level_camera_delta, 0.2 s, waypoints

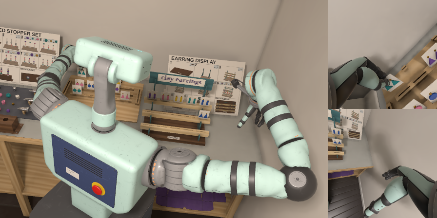R 367 666 733, -23 96 -13, 83 26 50, 81, tips 13 -10 103, 18 89 104, 3 90 105. L -350 975 1418, 1 99 10, -5 10 -99, 0, tips 12 -33 104, 17 -41 105, 3 -44 104. Base. Camera 1089, 7 65 76, 99 -11 0

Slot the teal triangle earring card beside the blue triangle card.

R500500500 L503481483500500500500t501488495i500503498m500503499 B500500500
